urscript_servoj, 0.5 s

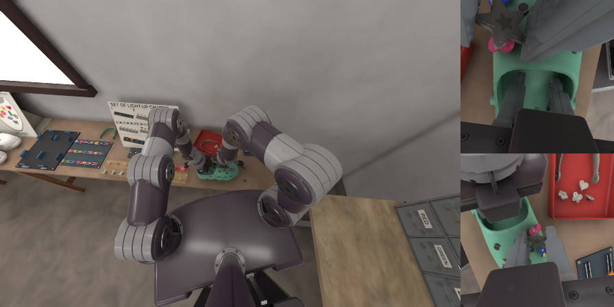R joints -26 7 78 84 12 -13 -58, 388 -44 138, 39 13 -91, 88 -34 32, 23. L joints -15 69 8 101 -97 -25 5, 376 8 51, -13 -40 -91, -95 31 0, 30. Torso joints 822. Base. Head -13 61. Camera 6 -15 900, 47 -11 -87, -23 -97 0
servoj([-0.4467, 0.1265, 1.3574, 1.4639, 0.2137, -0.2294, -1.0159]) # right
rq_move(192) # right
servoj([-0.2609, 1.2085, 0.1334, 1.7636, -1.6912, -0.4376, 0.0787]) # left
rq_move(173) # left
set_torso([0.822])
set_base([0.000, 0.000, 0.0000])
set_head([-0.2276, 1.0632])

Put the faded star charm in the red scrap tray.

servoj([-0.2869, 0.4952, 1.0951, 1.1286, 0.0250, 0.1843, -0.6705]) # right
rq_move(254) # right
servoj([-0.2621, 1.2096, 0.1358, 1.7619, -1.6843, -0.4390, 0.0732]) # left
set_base([0.000, 0.000, 0.0003])
